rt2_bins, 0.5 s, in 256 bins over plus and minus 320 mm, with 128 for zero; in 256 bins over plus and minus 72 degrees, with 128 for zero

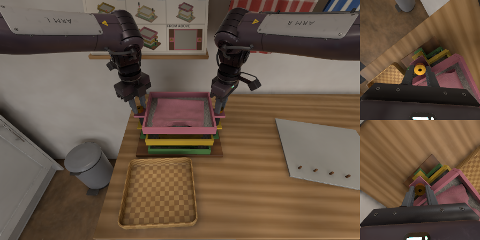R 573 -151 189, 0 0 -100, -77 64 0, 27. L 574 153 189, 0 0 -100, 77 -64 0, 29. Base. Head 0 47. Camera 136 0 593, 68 0 -73, 0 -100 0

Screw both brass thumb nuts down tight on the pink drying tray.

0 128 128 128 128 128 128 157 128 128 128 128 128 128 153 128 128 128 128 128
